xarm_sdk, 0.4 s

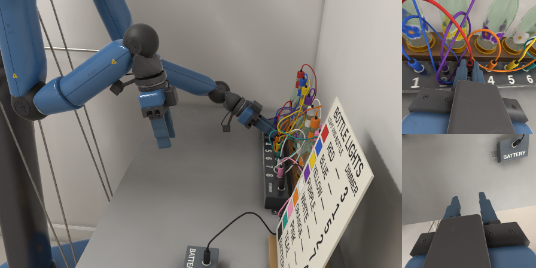R 415 -252 232, 24 0 -97, 0 -100 0, 41. L 688 202 60, 85 -14 -51, -16 -99 0, 12. Base. Camera 586 -1146 675, -9 90 -43, 99 12 3
right.set_servo_cartesian([414.7, -251.7, 231.7, 179.9, -13.7, -0.1])
right.set_gripper_position(373)
left.set_servo_cartesian([688.0, 201.6, 60.5, -179.6, -59.3, -9.9])
left.set_gripper_position(112)
base.move(0.0, 0.0, 0.0)

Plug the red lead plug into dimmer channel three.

right.set_servo_cartesian([415.4, -251.2, 232.1, 179.9, -13.7, -0.1])
left.set_servo_cartesian([689.1, 202.1, 62.1, -179.4, -59.4, -10.0])
left.set_gripper_position(1)
base.move(0.0, 0.2, 0.0)
